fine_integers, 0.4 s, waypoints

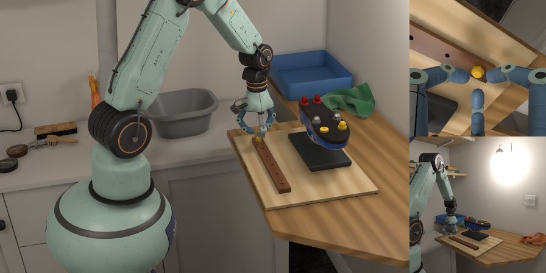R 345 270 949, 0 0 -100, -13 99 0, 26, tips 0 -20 132, 18 10 133, -18 11 133. Base. Camera 184 -1139 1690, 0 89 -46, 100 -4 -7
34530,27000,94891,-1969,31309,59,2560,0,-2046,13230,1836,1040,13266,-1798,1053,13288,0,0,0

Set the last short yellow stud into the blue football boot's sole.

34513,27000,92415,-1956,31315,53,2534,0,-2061,13234,1841,1051,13259,-1805,1062,13282,4,-1,0
